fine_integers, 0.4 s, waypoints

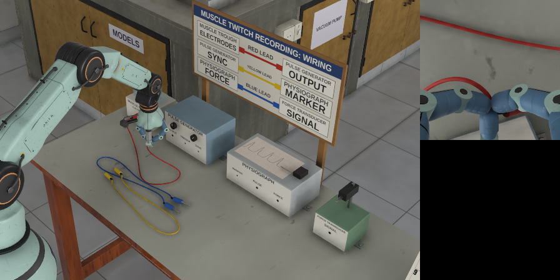R 607 163 57, 7 6 -100, 75 65 9, 2, tips 0 -8 133, 8 5 134, -9 4 131. Base. Camera -457 -1175 1308, 57 57 -59, 71 -71 1
60702,16274,5720,12931,28172,1345,223,0,-785,13260,840,510,13357,-877,406,13082,0,0,0

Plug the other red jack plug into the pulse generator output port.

60744,16264,3275,12931,28171,1347,0,0,-509,13069,310,196,13001,-631,381,12948,-13,-1,2
